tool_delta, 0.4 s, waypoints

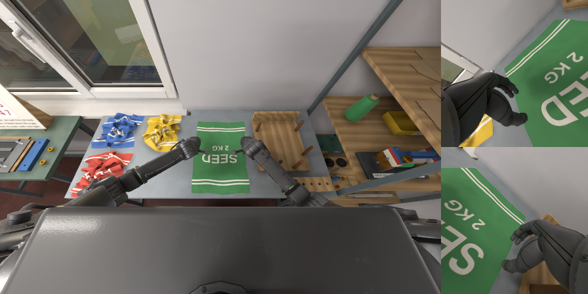R 124 704 367, 0 100 0, 0 0 100, 41, tips 13 13 104, 20 66 105, 6 66 106, -8 34 55, -18 33 50. L -122 705 365, 0 100 0, 1 0 -100, 41, tips 13 -13 104, 20 -66 105, 5 -66 105, -8 -34 56, -18 -33 50. Base. Head 0 62. Camera 762, 0 88 47, 100 0 0

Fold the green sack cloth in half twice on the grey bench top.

R504500545499500500499t500500500i500500500m500501499r500500500l500500500 L495499545501500502501t500500500i500500500m500499500r500500500l501500499 B500500500
